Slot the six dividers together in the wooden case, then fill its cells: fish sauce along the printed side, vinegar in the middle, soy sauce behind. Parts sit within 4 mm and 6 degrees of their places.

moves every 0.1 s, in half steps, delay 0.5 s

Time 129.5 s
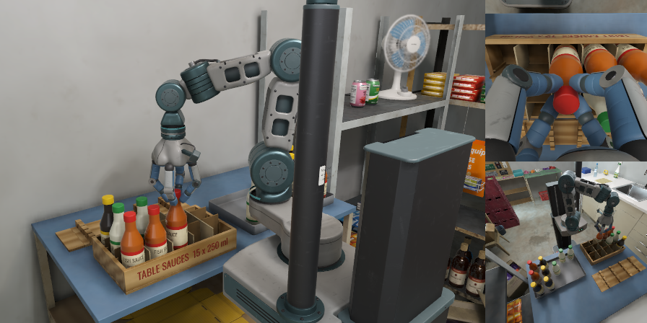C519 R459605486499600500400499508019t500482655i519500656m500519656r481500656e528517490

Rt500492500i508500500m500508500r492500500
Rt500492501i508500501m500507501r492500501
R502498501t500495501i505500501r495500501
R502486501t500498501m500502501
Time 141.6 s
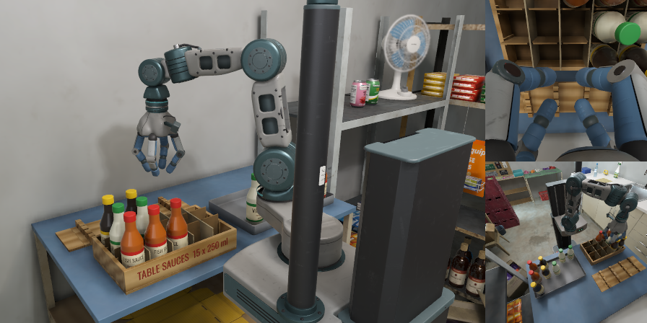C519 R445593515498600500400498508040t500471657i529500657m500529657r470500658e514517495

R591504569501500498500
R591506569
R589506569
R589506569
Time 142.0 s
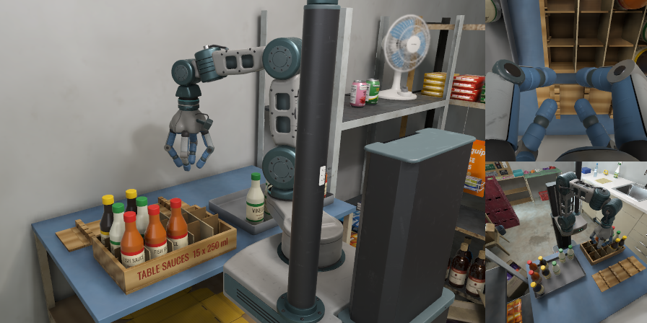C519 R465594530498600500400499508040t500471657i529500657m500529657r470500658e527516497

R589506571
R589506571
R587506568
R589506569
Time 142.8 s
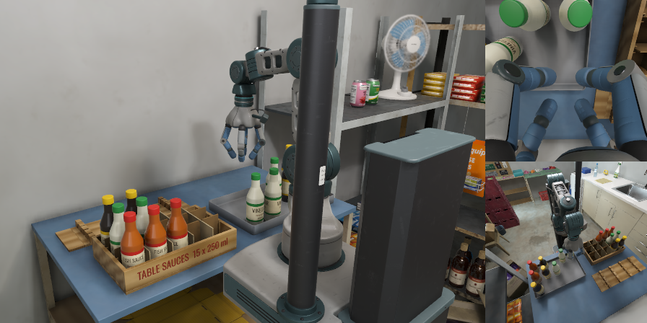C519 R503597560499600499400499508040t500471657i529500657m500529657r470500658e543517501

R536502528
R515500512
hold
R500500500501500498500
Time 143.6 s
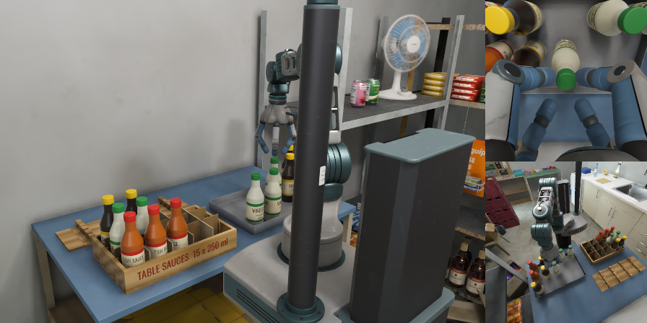C519 R529599580499600500400499508040t500471657i529500657m500529657r470500658e549519512

R501550498e502504509
R500552500t500505500i495500500m500495500r506500500
R500538500i496500500m500497500r504500499
R500518500t500508497i488500495m500488495r513500495
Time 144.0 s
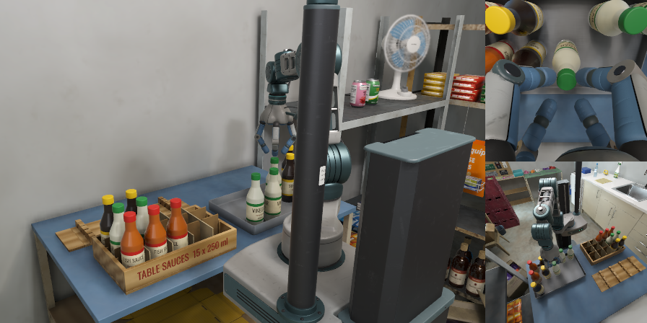C519 R529599580500600500400500508040t500471657i529500657m500529657r470500658e548519512

Rt500504500i497500500m500497500r505500500
Rt500503501i498500501m500498501
R500500500t500503499i493500498m500494498r507500498
Rt500515491i475500486m500476486r525500485
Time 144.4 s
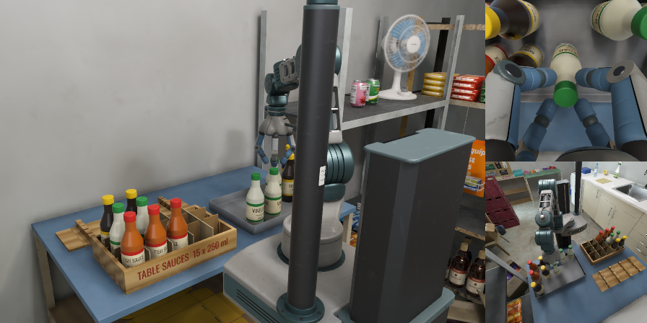C519 R529609579500600499400500508035t500473657i527500657m500527657r473500658e549520514

Rt500523485i465500475m500465476r535500474
R500496500r534500475
R500482500i467500477
R500466500t500521487i467500476m500467477r534500475
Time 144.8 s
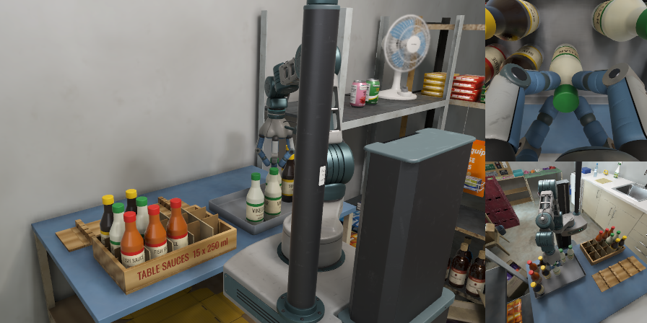C519 R529610580500600500400500508026t500478657i523500657m500523657r478500657e549520515

R499442498m500467476r535500474
R493416494t500523485i464500473m500465474r537500471
R484404483
R471406470
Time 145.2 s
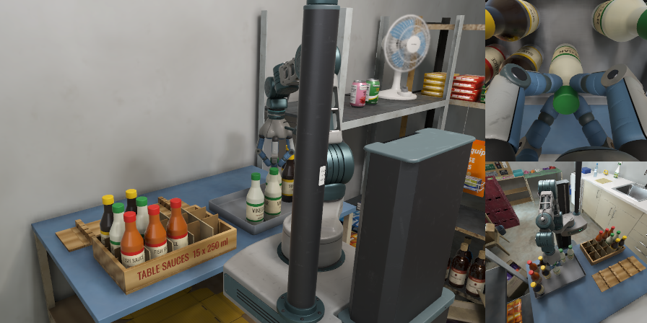C519 R529610579500600500400500508019t500481655i519500655m500519655r481500655e549520515

R456418455
R444430444
R434446435
R430458428
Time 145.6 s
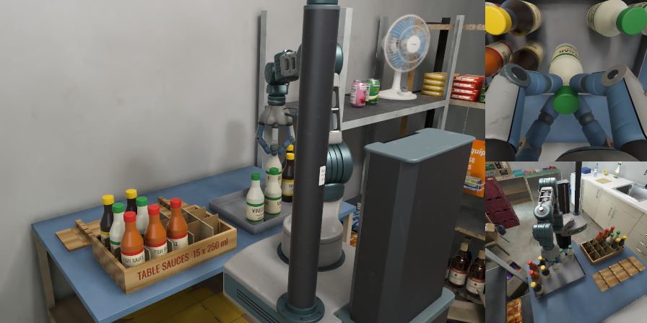C519 R528597579500600500400500508019t500481654i519500655m500519655r481500655e549519512

R427470425
R425478424
R423488424e495500480
R423492422
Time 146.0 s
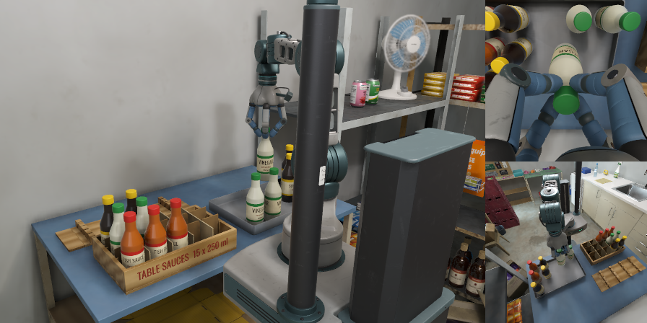C519 R518580569500600500400500508019t500481654i519500655m500519655r481500655e548517503

R425496422
R423498422500500500500
R421500421
R423498422
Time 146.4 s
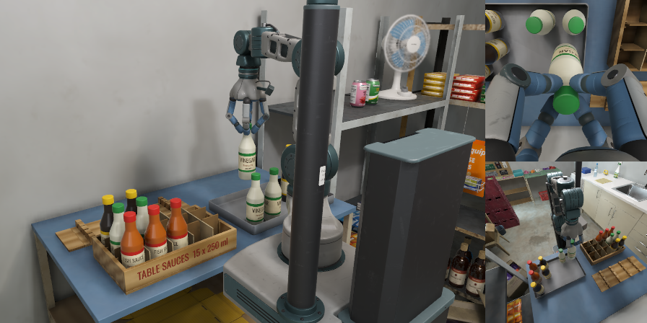C519 R502575553500600500400500508019t500481654i519500655m500519655r482500655e545516496

R425496422r537500470
R425496422
R425496422
R423500424500500500500
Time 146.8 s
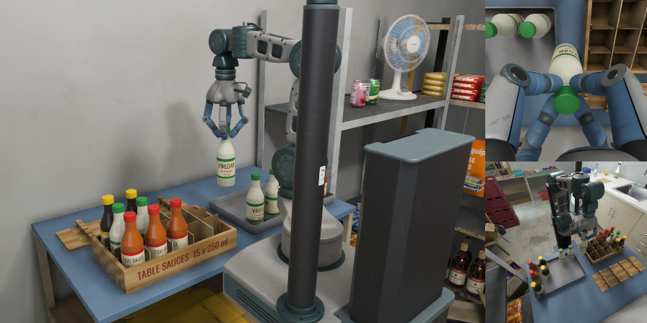C519 R486574536500600500400500508019t500481654i519500655m500519655r482500655e543517492

R425506424
R428514427
R439528434
R450540448
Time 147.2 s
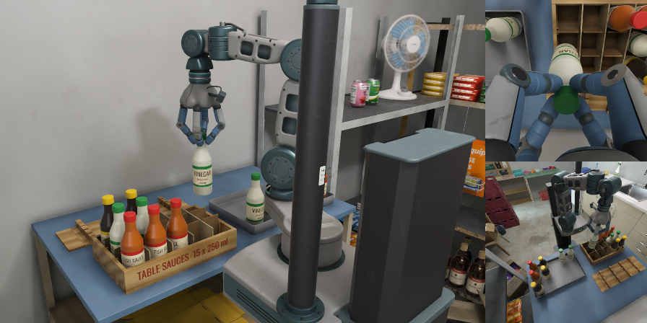C519 R470575520500600500400500508019t500481654i519500655m500519655r482500655e537517492

R471540470
R488530489
R499514498
Ri465500474m500465475r538500469
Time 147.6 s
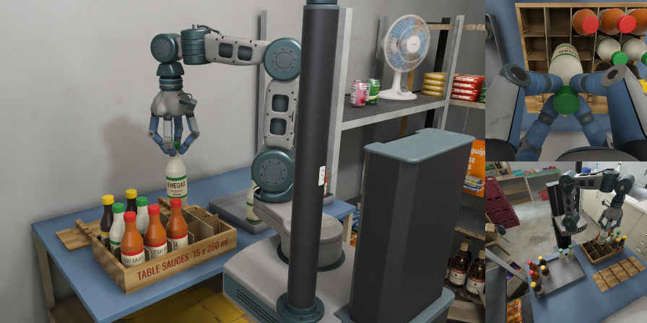C519 R454578504501600501400501508019t500481654i519500655m500519655r482500655e526516491

hold
R501498502
R501500502
R501508502499500502500
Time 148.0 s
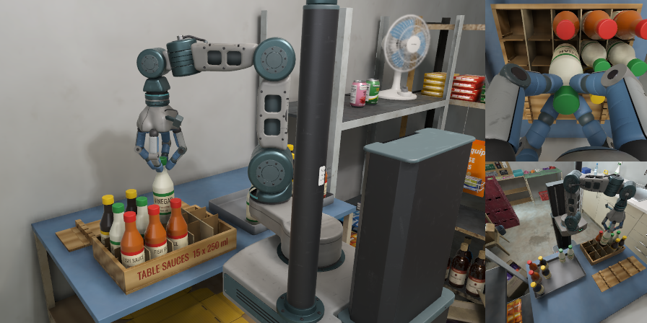C519 R448586498501600501400501508019t500481654i519500655m500519655r482500655e520516490

R503518503
R503522503499500502500
R502526501
R500540500
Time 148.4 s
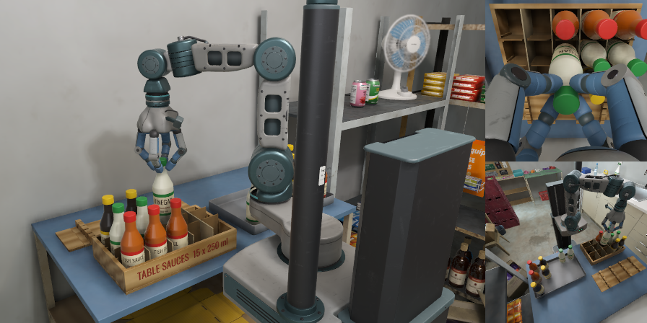C519 R448586498500600500400500508019t500481654i519500655m500519655r482500655e520516490

R500556500
R500564500
R502564501
R502548501
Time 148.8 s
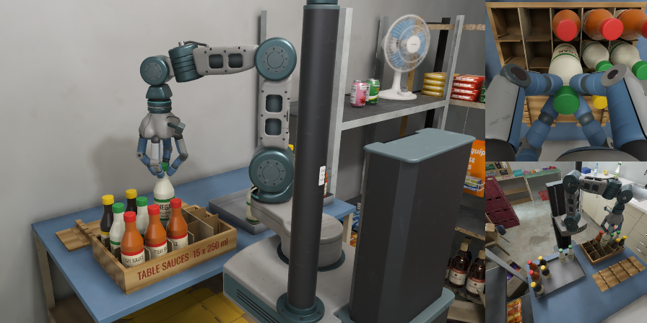C519 R448591499499600500400499508019t500481654i519500655m500519655r482500655e520516490

R502532501t500518490i472499482m499473483r531499478
R500516500t500506497i490500495m500490495r511500494
R500506500t500499500i501500500m500501500r499500500
R500502500t500497500i503500500m500503500r497500500
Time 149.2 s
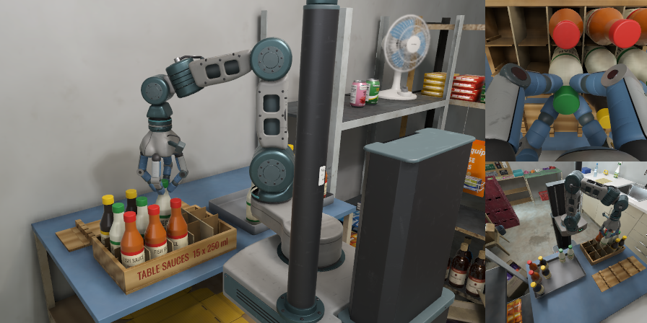C519 R448603499499600500400499508019t500481654i519500655m500519655r482500655e518516491

Rt500497500i503500500m500503500r497500500
hold
hold
R500486500
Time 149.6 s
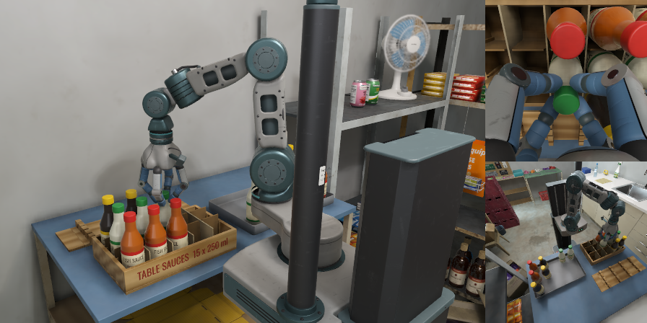C519 R448610499499600500400499508021t500480655i520500655m500520655r481500655e515517491

R500468500
R500444500t500499501i502500501m500502501r497500501
R503424503
R513428512t500499500
R526446526t500497501i503500501m500503501r497500501
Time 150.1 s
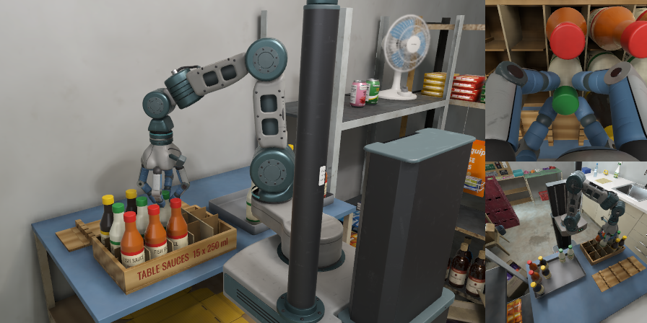C519 R448610499499600500400499508027t500477655i523500655m500523655r477500655e515517491

R547472548t500496501i504500501m500504501r497500501
R564494564t500496502i504500501m500504501r497500501
R574504573m500503501r497500501
R576504574
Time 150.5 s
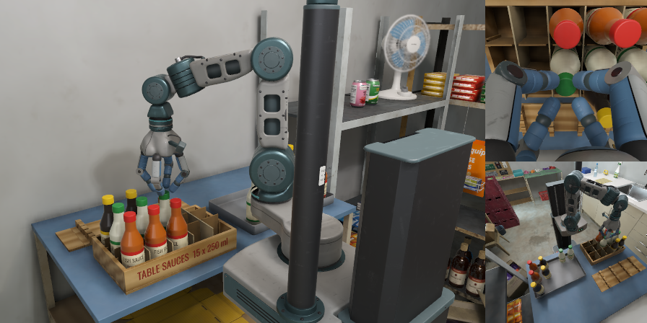C519 R449599499499600500400499508030t500476656i524500656m500524656r475500656e519516491

R578506574t500499500
R577506576501500498500
R577506576m500501500
R577506576
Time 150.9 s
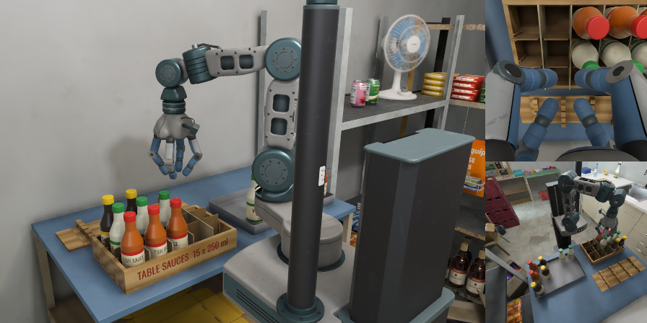C519 R458592508499600500400499508037t500472657i528500657m500527657r473500657e528516491

R577506576
R577504576
R575506576
R575506576
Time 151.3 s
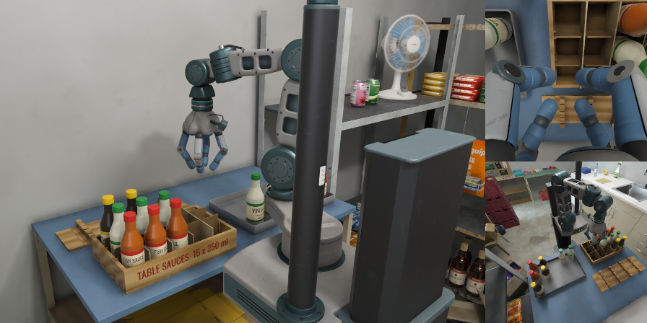C519 R474593524499600500400499508040t500470657i529500657m500529657r471500657e539517492

R577506576
R577504576
R577504576i501500500
R575506576
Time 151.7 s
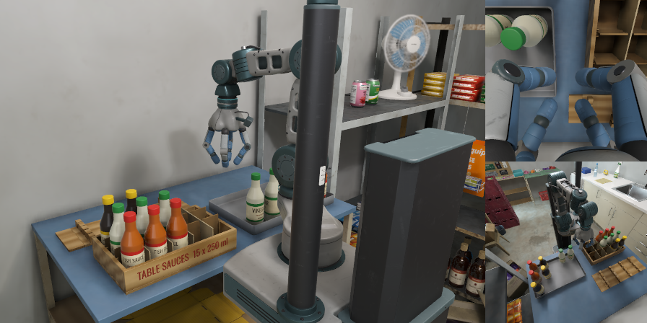C519 R491595541499600499400499508041t500470657i529500657m500530657r471500657e544517493

R575506576501500498500
R575506576
R575506576
R576506574502502499500
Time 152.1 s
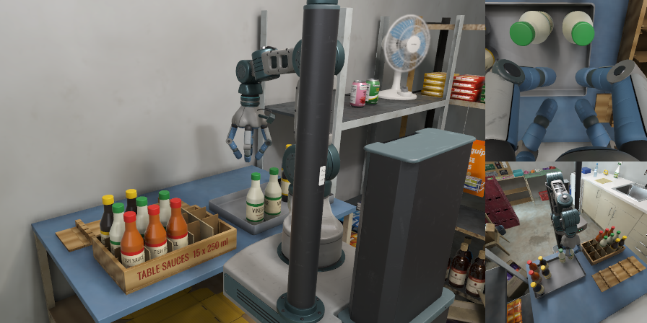C519 R508596557499600499400499508041t500470657i529500657m500530657r471500657e546516497

R572506571
R564504564
R547504548
R527502530
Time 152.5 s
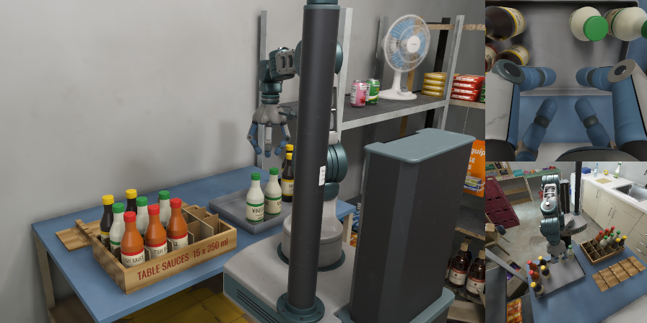C519 R524597573499600499400499507041t500470657i530500657m500530657r471500657e547517507

R511500513
hold
hold
hold
